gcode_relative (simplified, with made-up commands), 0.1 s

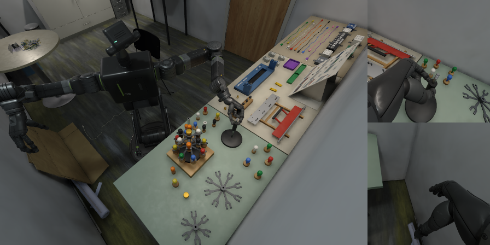R 397 -399 281, 3 20 -98, 99 -15 0, 96, tips 15 -12 123, 21 106 124, 4 106 125, -13 107 122, -28 104 102. L 431 517 150, 74 -24 -63, -30 -95 1, 6, tips 15 -32 124, 15 -62 125, 6 -45 62, -10 -43 56, -22 -42 51. Base. Camera 939 181 913, -60 7 -80, 20 98 -6

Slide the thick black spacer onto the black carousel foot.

T2 G91 G1 X-0.1 Y-0.1 Z-16.6 A0.0 B0.0 C0.0 S0.0
